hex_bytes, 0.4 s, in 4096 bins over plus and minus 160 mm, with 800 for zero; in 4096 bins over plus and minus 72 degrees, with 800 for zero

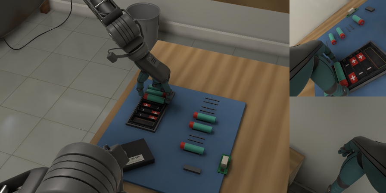R 35 520 210, 0 100 0, 93 0 -36, 96, tips 15 -12 123, 21 106 124, 4 106 125, -13 107 122. L 22 792 910, -2 100 1, -93 -2 37, 46, tips 15 -5 124, 15 -88 125, 6 -44 63, -10 -42 56. Camera 830, -1 66 75, 100 1 0

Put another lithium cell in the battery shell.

8008008008008008000008008008008008008008008008008008008008008027CE8008008007287FF8028008007EB80080080686580181685E
